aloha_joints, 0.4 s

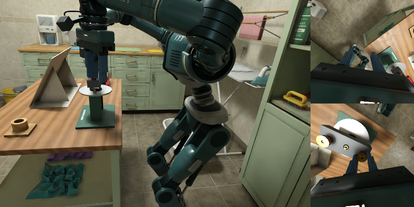R joints 115 8 -109 79 -62 80 24, 475 10 232, 0 1 -100, -65 76 1, 26. L joints 131 61 -111 102 111 -100 78, 422 318 315, 1 0 -100, 62 -79 1, 52. Torso joints 380. Base. Camera 353 859 469, -17 -90 -40, -99 16 6
[2.288, 1.059, -1.942, 1.779, 1.946, -1.751, 1.355, 0.47, 2.008, 0.141, -1.907, 1.385, -1.081, 1.402, 0.427, 0.24, 0.380, 0.000, 0.000, 0.000]

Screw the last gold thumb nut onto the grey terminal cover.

[2.289, 1.060, -1.942, 1.781, 1.946, -1.752, 1.357, 0.47, 2.086, 0.114, -2.019, 1.390, -0.973, 1.337, 1.353, 0.00, 0.380, 0.000, 0.000, 0.000]
